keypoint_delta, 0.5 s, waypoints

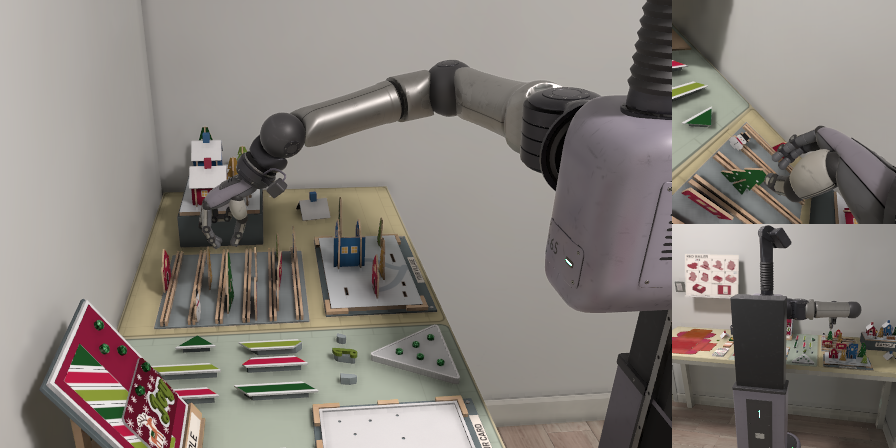R -175 490 965, 0 100 1, -100 0 1, 14, tips 12 26 104, 20 53 105, 6 53 105, -8 34 55. Base. Camera 614, 1 43 90, 100 -1 0

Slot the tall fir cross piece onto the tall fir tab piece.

R502530501502501499493501499t500500500i500500500m500501500r500500499 B500500500
